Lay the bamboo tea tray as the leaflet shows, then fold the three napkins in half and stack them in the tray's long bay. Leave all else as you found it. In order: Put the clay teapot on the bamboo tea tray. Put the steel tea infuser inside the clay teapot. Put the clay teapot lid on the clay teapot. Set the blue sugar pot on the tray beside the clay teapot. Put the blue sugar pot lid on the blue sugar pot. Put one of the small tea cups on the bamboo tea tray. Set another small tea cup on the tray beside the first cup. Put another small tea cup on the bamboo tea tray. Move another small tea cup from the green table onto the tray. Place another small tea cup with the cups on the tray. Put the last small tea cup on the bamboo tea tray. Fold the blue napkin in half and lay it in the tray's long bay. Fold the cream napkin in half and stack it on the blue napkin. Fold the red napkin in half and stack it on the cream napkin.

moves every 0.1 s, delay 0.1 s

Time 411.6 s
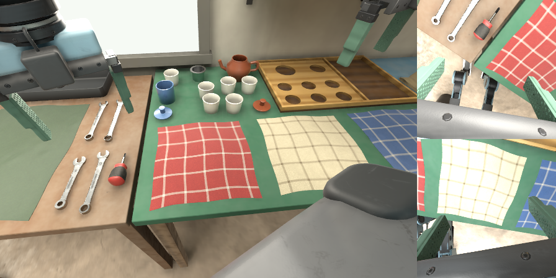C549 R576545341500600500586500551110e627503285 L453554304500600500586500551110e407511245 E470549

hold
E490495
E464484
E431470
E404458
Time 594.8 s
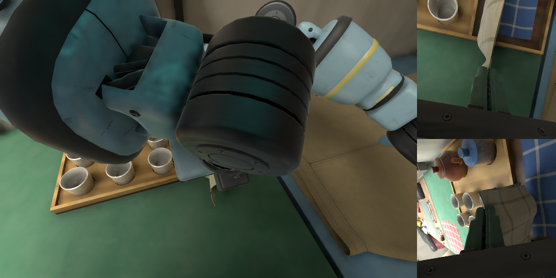C549 R490570340428569500568571521002e590555298 L502570295493591540596495528002e431519288 E495549

hold
hold
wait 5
R498500505 L498500505
R496500511 L496500511
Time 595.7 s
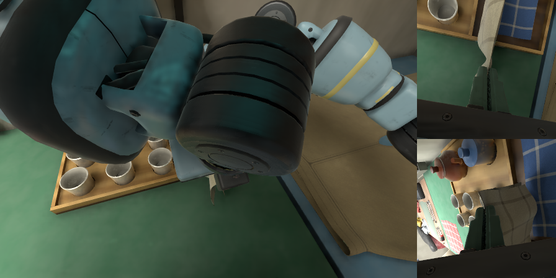C549 R490570340428569500568571521002e590555298 L502570295493591540596495528002e431519288 E495549

R493501520 L493500520
R490501528 L491501527
R488501533 L489501532
R487500534 L488500534
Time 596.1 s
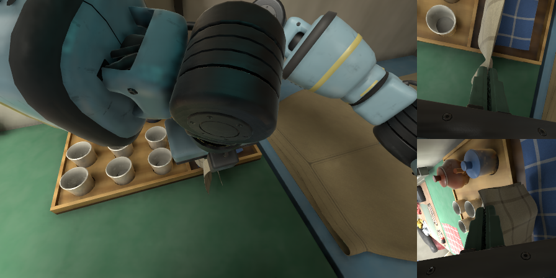C549 R486570350428569499567571521002e579554301 L499570305493591540596495529002e426521288 E495549

R487500535 L488500535
R488501534 L489501534e489501498
R490504530 L491503529e493502499
R493507524 L493505523500500500500e497503500
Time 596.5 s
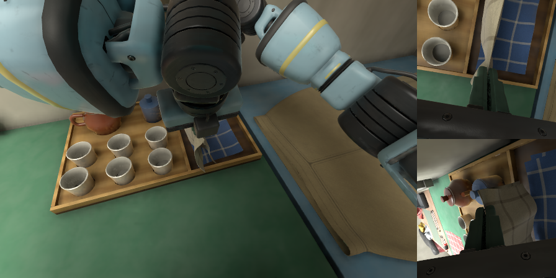C549 R481570364428569499567571521002e562548302 L494571319493591540596495529002e422523288 E495549

R498511515 L498510514499500500500e502507502
R502515508 L502514507499500501500
R506515504 L507515503498500501500
R509513503 L509513503498500501500
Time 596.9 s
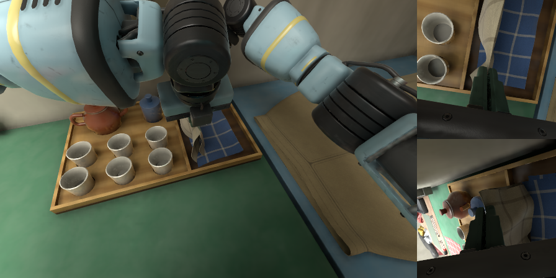C549 R481575369428569500567571521002e556548302 L493575325492592538596497529002e423526289 E495549

R511512503 L511512503497500501500
R511512504 L512511503497500502500
R512512504 L512511503497500502500
R513511504 L512511503497500501500
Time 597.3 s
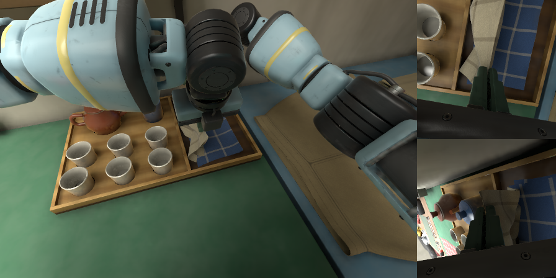C549 R484580371428569500567571521002e558550302 L497580326490593535596499529002e428528290 E495549

R513512504 L513512503496500500500
R513512504 L513512504496500500500
R513512504 L513512504496500501500
R513512504 L513512503496500501500
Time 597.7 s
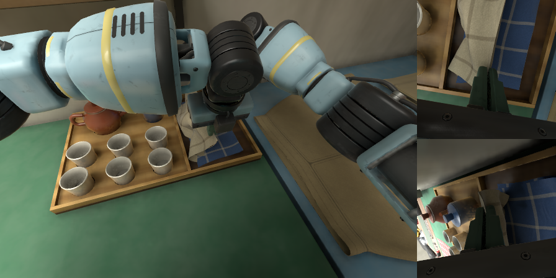C549 R490585372428569500567571521002e560553302 L503585328489595529596502529002e435531291 E495549

R512512503 L513511503496500501500
R512511503 L513511504496500501500
R512511504 L512511504497500501500
R512511504 L512510503498500501500
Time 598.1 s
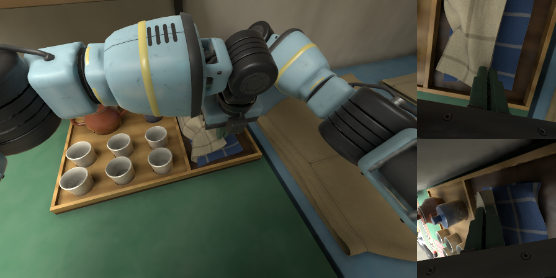C549 R496590374427569500567571521002e562555301 L509591329487597523596506529002e445536292 E495549

R511510503500500499500 L512509503498500501500e518503499
R511509504 L512510503497500501500e518503498
R511509504 L511509503
R510509503 L510509503498500501500
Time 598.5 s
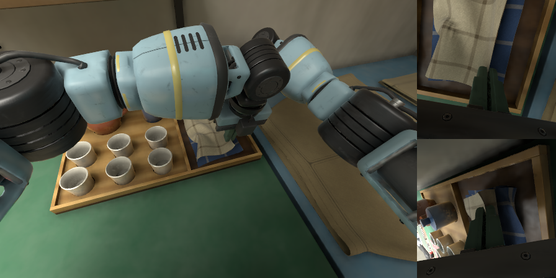C549 R500594376428569500568570521002e561555301 L513594331486597519595509529002e450537291 E495549

R508508502 L508507502
R505504501 L505504501499500501500
R502501501 L502501501
hold
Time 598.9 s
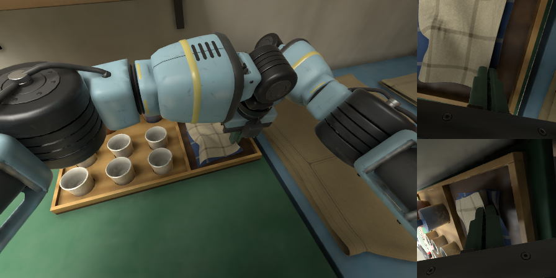C549 R504598377428569500568570521002e560555301 L517598332484597517595511529002e456539290 E495549

L500500500
hold
hold
R499496500 L499496500
R498491499 L499492500501500500500
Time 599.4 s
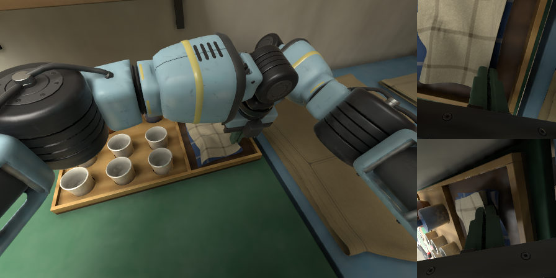C549 R504598377428569500568570521002e560555301 L517598332484597517595511529002e456539290 E495549

R497488499 L498488499
R497486499 L498486499501500500500
R497485500 L498485500501500501500
R498486500 L498487500501500501500
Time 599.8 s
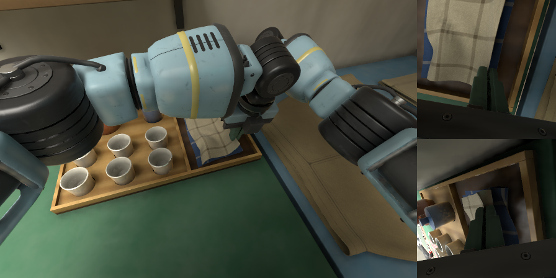C549 R503592376428570500568570521002e562554302 L516592332484597519595510529002e455536291 E495549

R498490499 L499491499501500500500
R500496500 L500495500
R502503501 L503502501
R504508501 L505508501
